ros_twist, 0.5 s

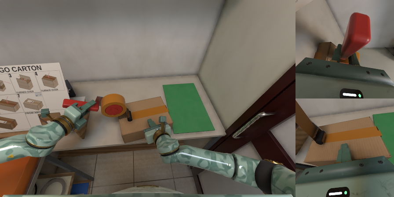R 425 -12 119, 82 32 -47, 36 -93 0, 0. L 434 240 245, 87 -35 -34, 13 -51 85, 22. Base. Head 0 50. Camera 103 0 688, 64 0 -77, 0 -100 0

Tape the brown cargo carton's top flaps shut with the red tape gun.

right_twist: {linear: {x: 0.000, y: 0.000, z: 0.000}, angular: {x: 0.00, y: 0.00, z: 0.00}}
right_gripper: {position: 0.000}
left_twist: {linear: {x: -0.031, y: 0.121, z: -0.025}, angular: {x: -0.16, y: -0.03, z: 0.00}}
left_gripper: {position: 0.000}
cmd_vel: {linear: {x: 0.000, y: 0.000}, angular: {z: 0.000}}
head: {pan: 0.00, tilt: 0.00}
